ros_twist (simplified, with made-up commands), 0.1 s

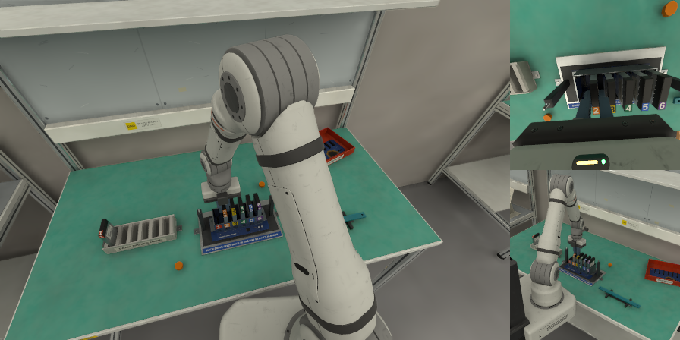R 457 226 112, 0 0 -100, 19 -98 0, 13. Base. Camera 4 146 774, 68 -4 -73, -5 -100 0

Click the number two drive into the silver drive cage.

twist: {linear: {x: -0.001, y: 0.000, z: -0.005}, angular: {x: 0.00, y: 0.01, z: -0.04}}
gripper: {position: 0.023}
cmd_vel: {linear: {x: 0.000, y: 0.000}, angular: {z: 0.00}}
